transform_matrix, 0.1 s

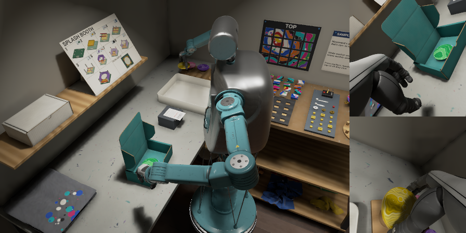R 325 -722 104, 0 -1 -100, 49 -87 1, 88, tips 15 -5 124, 21 98 126, 4 98 125. L 371 419 183, 7 -6 -100, -76 64 -9, 36, tips 15 -21 124, 21 -72 125, 4 -72 125. Base. Camera 134 1107 1129, 12 -76 -64, -99 -11 -5
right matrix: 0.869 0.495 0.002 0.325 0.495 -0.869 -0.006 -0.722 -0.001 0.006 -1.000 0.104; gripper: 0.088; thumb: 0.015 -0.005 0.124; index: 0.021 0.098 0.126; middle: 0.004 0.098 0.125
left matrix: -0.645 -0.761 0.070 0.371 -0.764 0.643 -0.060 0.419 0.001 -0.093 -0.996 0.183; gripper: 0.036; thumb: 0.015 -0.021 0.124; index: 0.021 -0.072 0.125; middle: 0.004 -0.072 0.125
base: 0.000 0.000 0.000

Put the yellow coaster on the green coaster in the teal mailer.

right matrix: 0.770 0.638 0.003 0.339 0.638 -0.770 0.003 -0.667 0.004 -0.001 -1.000 0.120; gripper: 0.073; thumb: 0.015 0.008 0.126; index: 0.021 0.091 0.128; middle: 0.004 0.091 0.125
left matrix: -0.645 -0.761 0.070 0.371 -0.764 0.643 -0.061 0.419 0.001 -0.093 -0.996 0.183; index: 0.021 -0.073 0.126
